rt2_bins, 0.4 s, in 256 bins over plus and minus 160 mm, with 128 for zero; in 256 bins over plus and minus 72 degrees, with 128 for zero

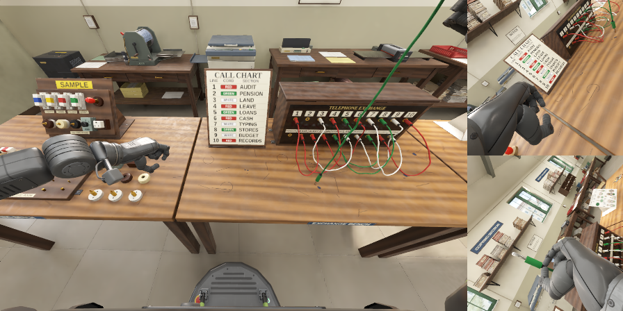R 434 -323 628, 92 34 21, 34 -94 0, 0, tips 17 37 107, 19 52 108, 6 45 63, -10 43 56, -22 42 51. L 419 242 209, 22 -15 -96, -79 56 -26, 7, tips 18 -31 106, 18 -63 108, 6 -43 74, -10 -40 66, -21 -39 60. Base. Head 0 46. Camera 82 0 611, 68 0 -73, 0 -100 0

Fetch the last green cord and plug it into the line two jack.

0 128 128 128 128 128 128 255 128 128 128 128 128 128 128 128 128 128 128 128 128 128 128 128 128 128 128 128 128 236 128 128 128 128 128 128 128 128 128 128 128 128 128 128 128 128 128 128 128 128
